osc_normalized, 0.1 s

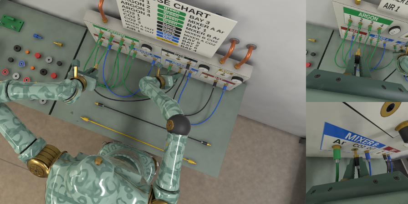R 667 -130 910, 64 -54 -55, 1 -70 71, 15. L 498 225 1090, 64 0 -77, 0 -100 1, 15. Base. Camera 314 -122 2072, 15 5 -99, 35 -94 0

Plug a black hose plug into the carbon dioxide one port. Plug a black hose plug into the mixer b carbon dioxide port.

[0.020, 0.001, -0.001, 0.000, 0.000, 0.000, 1.00, 0.000, 0.000, 0.000, 0.000, 0.000, 0.000, 1.00, 0.000, 0.000, 0.000]
